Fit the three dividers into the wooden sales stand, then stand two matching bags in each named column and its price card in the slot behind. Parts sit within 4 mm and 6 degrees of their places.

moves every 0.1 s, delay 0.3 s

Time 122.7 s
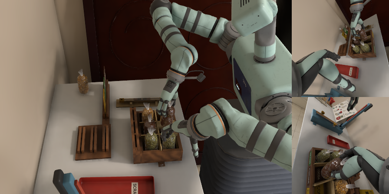C541 R518692454500600501436500423032t512515605i517560605m503559605e514637543 L522668393499600500577501436080t513510603i518411604m503411606e601630338

hold
hold
hold
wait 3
Rm500498500
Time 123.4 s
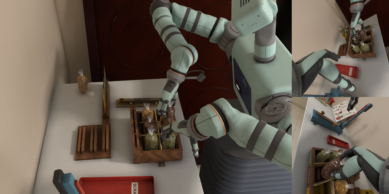C541 R518692454500600501436500423032t512515605i517560605m503559605e514637543 L522668393499600500577501436080t513510603i518411604m503411606e601630338

hold
hold
Ri500498500
hold
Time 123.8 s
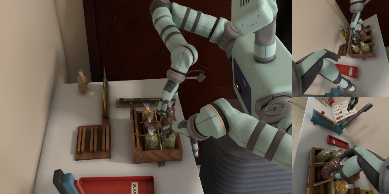C541 R518692454500600501436500423032t512515605i517560605m503559606e514637543 L522668393499600500577501436080t513510603i518411604m503411606e601630338

hold
hold
hold
hold
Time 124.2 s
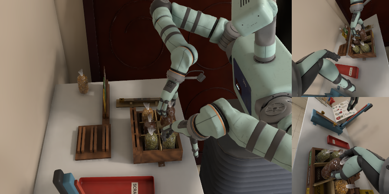C541 R518692454500600501436500423031t512515605i517559605m503558606e514637543 L522668393499600500577501436080t513510603i518411604m503411606e601630338

hold
hold
hold
hold
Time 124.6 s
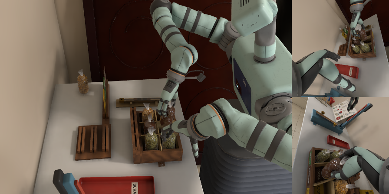C541 R518692454500600501436500423031t512515605i517559605m503558606e514637543 L522668393499600500577501436080t513510603i518411604m503411606e601630338

hold
hold
hold
hold
